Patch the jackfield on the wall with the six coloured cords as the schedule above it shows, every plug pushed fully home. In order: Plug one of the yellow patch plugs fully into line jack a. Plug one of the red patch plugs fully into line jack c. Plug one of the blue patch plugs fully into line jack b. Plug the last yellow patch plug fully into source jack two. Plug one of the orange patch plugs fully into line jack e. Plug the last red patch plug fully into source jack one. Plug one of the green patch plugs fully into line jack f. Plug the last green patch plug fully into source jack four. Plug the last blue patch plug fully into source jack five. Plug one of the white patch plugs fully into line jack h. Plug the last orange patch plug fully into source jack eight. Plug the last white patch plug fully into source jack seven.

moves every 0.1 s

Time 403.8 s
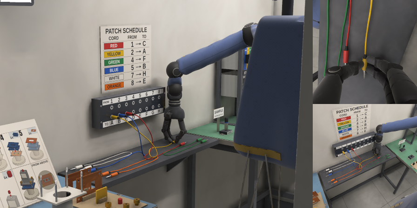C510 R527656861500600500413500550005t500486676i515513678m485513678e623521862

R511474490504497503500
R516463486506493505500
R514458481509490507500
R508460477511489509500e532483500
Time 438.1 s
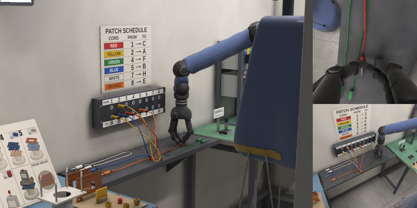C510 R535654851501600499414501552003t500486676i515512677m485512677e630520863

Rt500499501i500501501m500501501
hold
hold
hold
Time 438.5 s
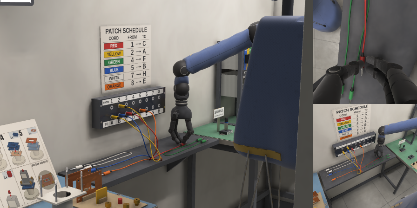C510 R535654851501600499414501551003t500487676i515512678m485513678e630520863

R499498499t500496502i500502500m500502500
R498497500t500488502i500508500m500508500
R497497501501500501500t500487501
R496497501t500489500
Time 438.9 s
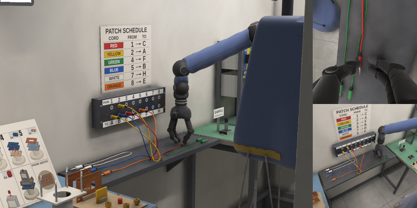C510 R534653851500600500414500552021t500476678i515519678m485519678e630520863

R497497500501500501500
Rt500500499
Rt500504499
Rt500505500
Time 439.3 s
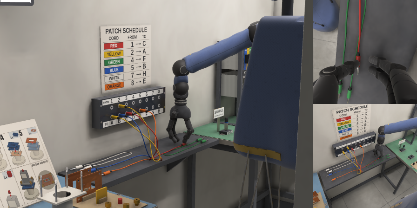C510 R534653852500600500414500552023t500475677i515520678m485521678e630520863

Rt500504500
hold
hold
hold
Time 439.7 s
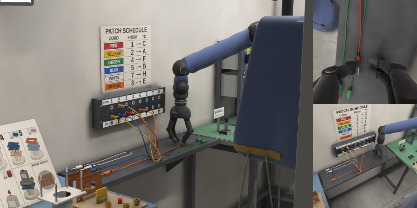C510 R534653852500600500414499552020t500478677i515520678m485521678e630520863

R500502499
R500506499
R500508499
R500510499
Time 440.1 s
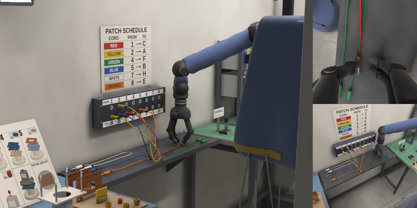C510 R534654851500600500414500551021t500477676i515520678m485521678e630520863

R500510499
R499511500t500501501
hold
R499510500
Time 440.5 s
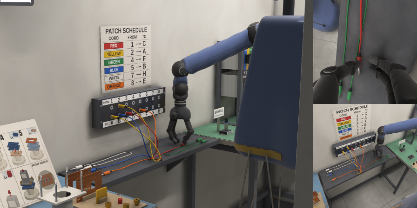C510 R534654851501600499414501551020t500478675i515520678m485521678e629521863

Rt500501502
hold
hold
R499504500i500501500
R500496500t500501502e508498501
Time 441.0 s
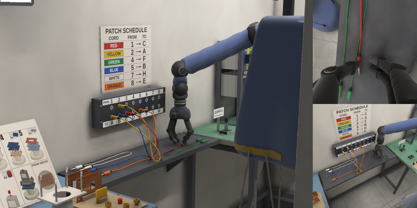C510 R534654851501600499414502551020t500478676i515520678m485521678e628521863

R500480499503501504500e516490501
R502464498504501505500e524484501
R506454498505500507500t500499500e530481500
R510456499506500507500t500499499
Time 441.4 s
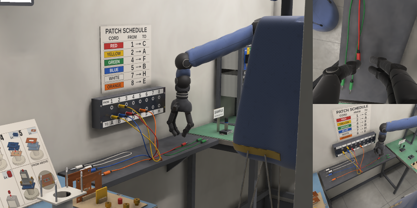C510 R534642852495600504415493552020t500478678i515521678m485521678e637514863

R516469503506500507500
R519483506505500507500
R514498506504500505500
R505505503503500504500
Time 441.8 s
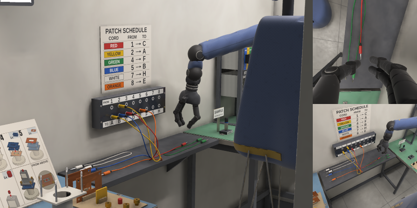C510 R541634854485598512416481551021t500478677i515521678m485521678e653513863

R500505500502500502500
hold
hold
hold
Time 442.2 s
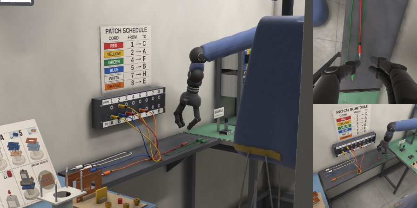C510 R541635854483598513416479550021t500478677i515521678m485521678e654514863

hold
hold
hold
hold
hold
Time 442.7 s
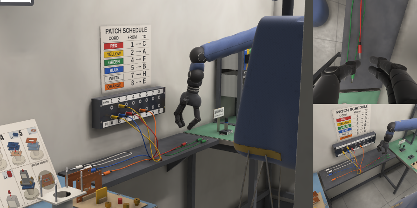C510 R541635855483598513416479551021t500478677i515521678m485521678e654514863

R498507496498499498500t500505500i500495500m500495500
R496515493497498495500
R495523490496497494500t500505500i500495500e473505501
R495526490496497494500t500505500i500495500m500495500
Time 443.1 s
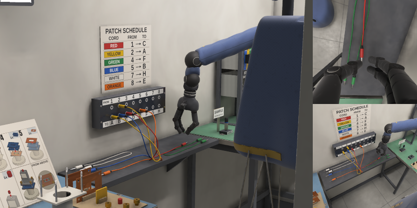C510 R539643852490599508414487549011t500483677i515516678m485516678e647515864

R496526490496498494500t500507497i500495498m500495498
R496523492496498495500t500502500i500497500m500497500
R498519494496498495500t500506498i500495498m500496499
R498514496496498495500t500499501i500500501m500500501
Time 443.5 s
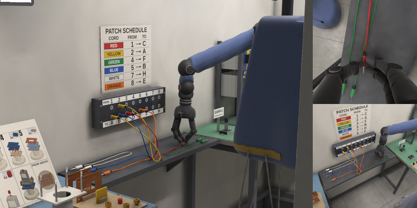C510 R538653849498600502412497546000t500488675i515511677m485511677e637519864

R499509497
R500505498499499499500
R501502499t500498501
Rt500497501
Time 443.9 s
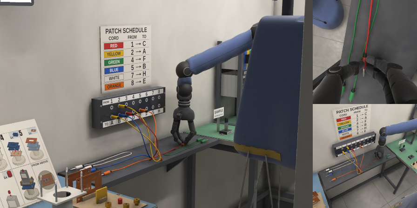C510 R538655849500600500411500545002t500488675i515512678m485512678e634521864

Rt500497502m500501500
Rt500497502
Rt500497502
Ri500501500
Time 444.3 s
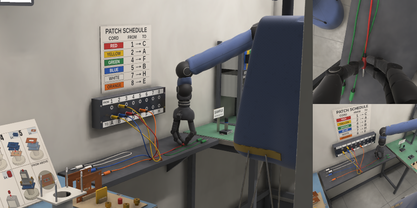C510 R538655849500600500411500545004t500486676i515513678m485513678e633521864

R500501499
R498501500
R495500501t500498501i500499500e493499499
R491500503i500499500
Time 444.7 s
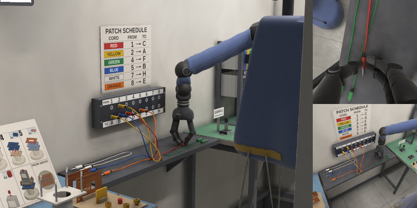C510 R537654850500600500411500545007t500483677i515513678m485513678e632520863

R489501504
R491502504t500502500
R494503503t500505499
R496503501t500507499
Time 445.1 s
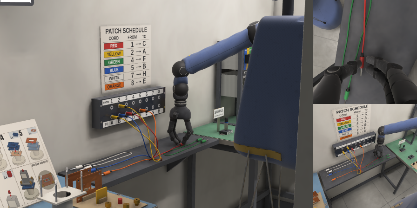C510 R534654851500600499411501545010t500480678i515512678m485513678e629520863

Rt500507498
Rt500508498
R499502500
Rt500506499
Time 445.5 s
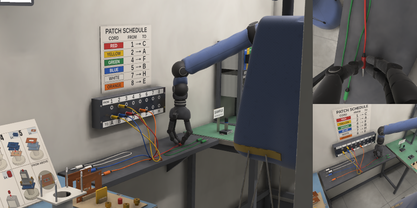C510 R533655851500600499411500545004t500486677i515512678m485513678e629520863

R499500500t500499499i500507500m500506500
R500496499t500494499i500508500m500508500
R500494499t500493499
R501493499t500493500
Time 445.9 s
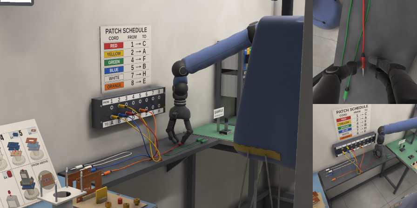C510 R533654851500600500411500545017t500481676i515520678m485520678e629520863

Rt500496501
R501496498
hold
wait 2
R500499499
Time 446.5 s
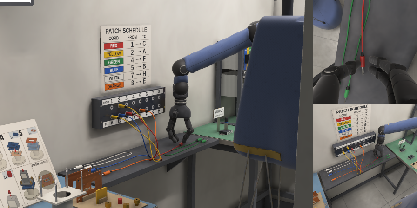C510 R533653851500600500411500545021t500477677i515520678m485521678e630519863

hold
hold
R502500496500495500500
R504502494500491500500
R503505496
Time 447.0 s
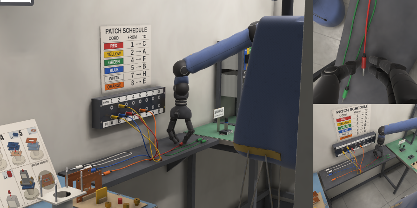C510 R534654850500600500408500538021t500477677i515520678m485521678e630519863

R501508498501498500500
R500507499
R500504498500500500500t500501500
R500505499
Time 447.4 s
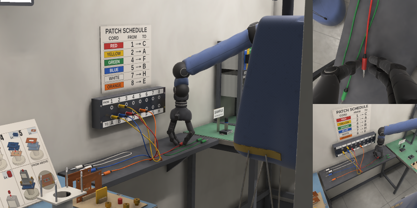C510 R535656850500600500407500538020t500478676i515520678m485521678e629521863

hold
hold
R500503499t500499500i500495500m500496500
R500502499e501499500
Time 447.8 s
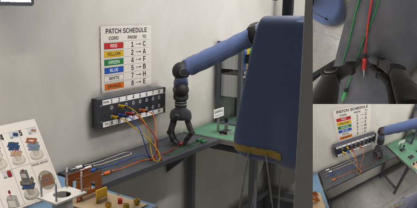C510 R534656850501600500407501538019t500477676i515518678m485519678e629521863

Ri500495500m500495500
Rt500499501i500495500m500495500
Rt500498501i500495500m500495500
Ri500495500m500495500
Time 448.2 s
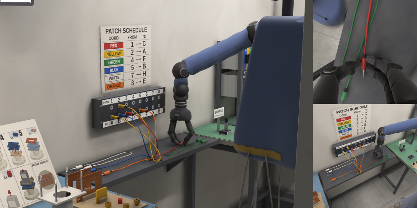C510 R534656850500600500407500538014t500477676i515513678m485513678e629519863

Ri500494500m500495500
Ri500494500m500495500
Ri500494500m500495500
Ri500497500m500495500
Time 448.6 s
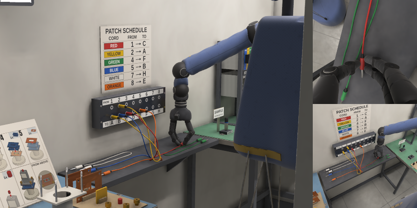C510 R534656850500600500407500538009t500476676i515507679m485508678e629519863

Ri500500499m500495500
R501502498t500504499i500494497m500496498
Rt500517494i500485493m500487493
Rt500528488i500476488m500479488
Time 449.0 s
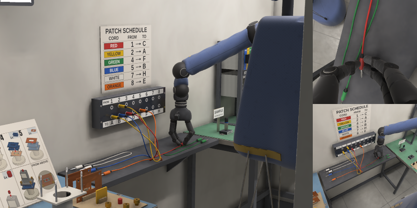C510 R534656850500600500407500538005t500477675i515504677m485505677e629519863

Rt500525490i500480490m500482491
Rt500521492i500484492m500486493
Rt500517494i500487494m500489495
Rt500513495i500490495m500492496
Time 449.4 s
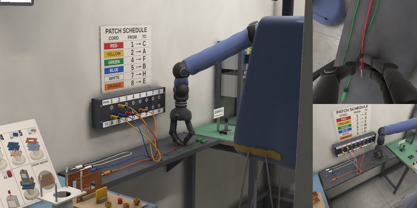C510 R534655850500600500407500538003t500478676i515503677m485504677e629519863

Rt500509497i500493497m500495498
Rt500505499i500496499m500498499
Rt500503499i500497499m500499499
hold
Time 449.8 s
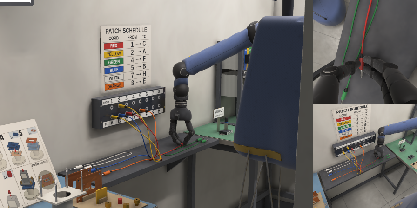C510 R534655850500600500407500538005t500477676i515504678m485505677e629519863

Rm500498499
hold
hold
R500498499500500500500
hold
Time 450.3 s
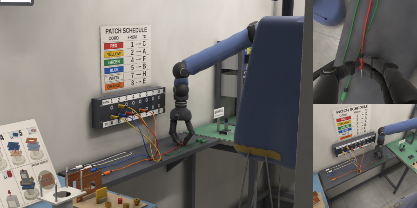C510 R534655850500600500407500538006t500476676i515504678m485505677e629519863

hold
Ri500497499
hold
R500498499
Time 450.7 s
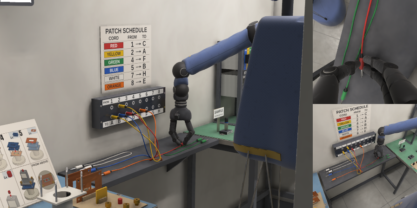C510 R534655850500600500407500538005t500477676i515504678m485505677e629519863

hold
hold
hold
Rm500499500
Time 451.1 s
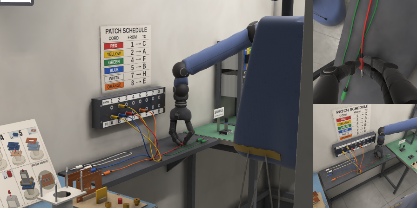C510 R534655850500600500407500538005t500477676i515504678m485505677e629519863

Rt500501500i500499500
Rt500499500i500501500m500501500
Rt500498500i500502500m500502500
Rt500496500i500504500m500504500
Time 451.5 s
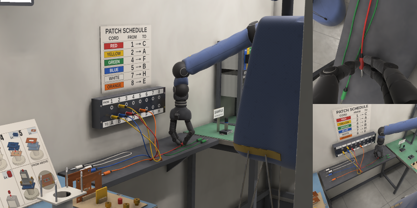C510 R534655850500600500407500538007t500476676i515505678m485506677e629519863

Rt500495500i500505500m500505500
Ri500512500m500513500
Rt500498501i500513500m500512501
Rt500501501i500511500
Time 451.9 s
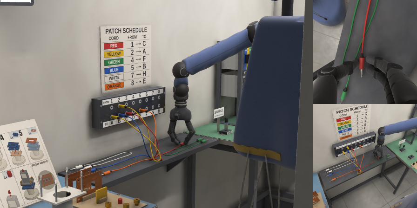C510 R534655850500600500407500538022t500472676i515515678m485517677e629519863

R501499498t500504501
Rt500507501
Rt500507500m500501500
Rt500507500
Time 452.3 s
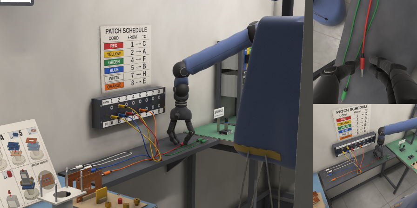C510 R534655850500600500407500538021t500477677i515521678m485520678e629519863

Rt500502500
hold
hold
R499500499t500499499
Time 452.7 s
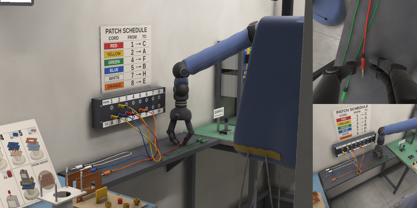C510 R534655850500600500407500538019t500479677i515521678m485521678e629519863

R497500500
R495500500
R495501500
R496501500
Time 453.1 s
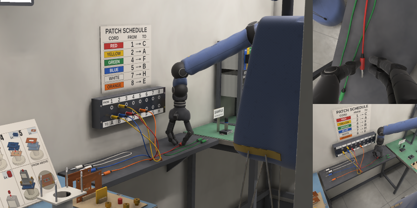C510 R533656851500600500407500538021t500477676i515521678m485521678e627520863

R497500501
R498501500
R500502499
hold
